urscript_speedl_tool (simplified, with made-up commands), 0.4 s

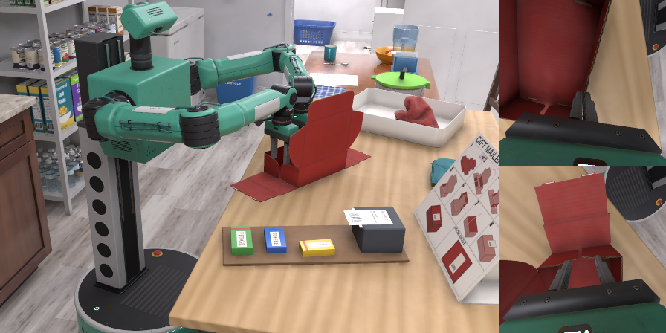R 109 757 1694, 0 100 -1, -67 1 75, 47. L 183 773 1854, 0 100 -1, -69 0 72, 3. Base. Camera 838, 1 42 91, 100 -1 0

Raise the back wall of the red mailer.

right: speedl(in_tool([0.000, 0.004, -0.002, 0.00, 0.00, 0.00]), a=5)
right: rq_move(138)
left: speedl(in_tool([0.000, 0.000, 0.000, 0.00, 0.00, 0.00]), a=5)
left: rq_move(255)
set_base([0.000, 0.000, 0.000])
